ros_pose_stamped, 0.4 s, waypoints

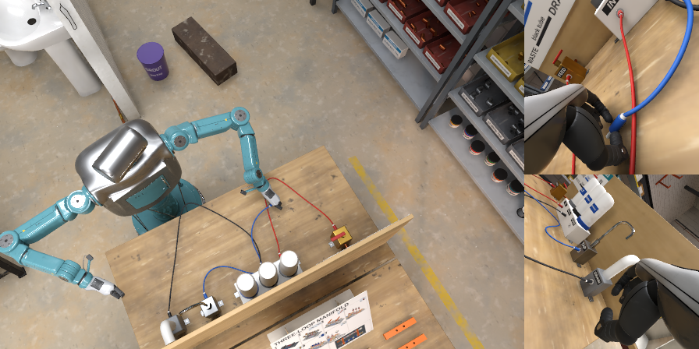R 483 -335 179, 36 5 -93, 81 48 34, 14, tips 17 27 107, 17 68 108, 6 44 74. L 534 450 -1, 6 15 -99, -98 -15 -8, 10, tips 18 -28 106, 18 -64 108, 7 -43 69. Base. Camera 1022 73 1897, -32 21 -93, 62 79 -3
right_pose: {position: {x: 0.4831, y: -0.3352, z: 0.1788}, orientation: {x: 0.497, y: 0.848, z: 0.116, w: 0.146}}
right_gripper: {position: 0.0140}
right_thumb: {thumb_x: 0.0172, thumb_y: 0.0266, thumb_z: 0.1067}
right_index: {index_x: 0.0173, index_y: 0.0676, index_z: 0.1083}
right_middle: {middle_x: 0.0060, middle_y: 0.0436, middle_z: 0.0739}
left_pose: {position: {x: 0.5343, y: 0.4502, z: -0.0013}, orientation: {x: -0.759, y: 0.646, z: 0.026, w: 0.077}}
left_gripper: {position: 0.0102}
left_thumb: {thumb_x: 0.0177, thumb_y: -0.0284, thumb_z: 0.1059}
left_index: {index_x: 0.0177, index_y: -0.0640, index_z: 0.1081}
left_middle: {middle_x: 0.0066, middle_y: -0.0433, middle_z: 0.0689}
base: {forward: 0.0000, left: 0.0000, turn_left: 0.000}

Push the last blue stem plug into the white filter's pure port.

right_pose: {position: {x: 0.4831, y: -0.3353, z: 0.1787}, orientation: {x: 0.497, y: 0.848, z: 0.116, w: 0.146}}
right_gripper: {position: 0.0142}
right_thumb: {thumb_x: 0.0179, thumb_y: 0.0268, thumb_z: 0.1067}
right_index: {index_x: 0.0173, index_y: 0.0675, index_z: 0.1082}
right_middle: {middle_x: 0.0060, middle_y: 0.0437, middle_z: 0.0738}
left_pose: {position: {x: 0.5357, y: 0.4382, z: -0.0038}, orientation: {x: -0.759, y: 0.646, z: 0.025, w: 0.077}}
left_gripper: {position: 0.0098}
left_thumb: {thumb_x: 0.0176, thumb_y: -0.0293, thumb_z: 0.1059}
left_index: {index_x: 0.0178, index_y: -0.0641, index_z: 0.1081}
left_middle: {middle_x: 0.0066, middle_y: -0.0433, middle_z: 0.0682}
base: {forward: 0.0000, left: 0.0001, turn_left: 0.000}
